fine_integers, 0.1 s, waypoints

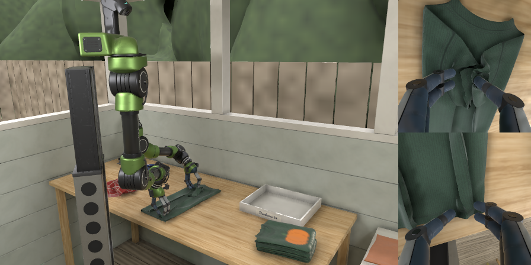R 204 65 835, 17 -20 -96, 61 -75 27, 32, tips 0 -25 146, 12 24 146, -12 24 147. L 439 335 840, 17 -20 -97, 62 -74 26, 32, tips 0 25 146, 12 -24 146, -12 -24 146. Base. Camera 53 -1507 1659, 22 94 -25, 97 -23 -2
20361,6528,83498,27190,9686,1349,3203,0,-2494,14552,1152,2434,14640,-1151,2404,14661,43877,33504,83966,27211,9832,1325,3219,0,2523,14569,1151,-2413,14635,-1152,-2399,14636,0,0,0

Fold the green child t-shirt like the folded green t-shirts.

20019,6911,83462,27547,9823,1133,3167,0,-2467,14563,1152,2488,14638,-1151,2435,14683,43537,33850,83955,27570,9994,1056,3253,0,2539,14556,1151,-2462,14626,-1152,-2453,14622,69,6,-6
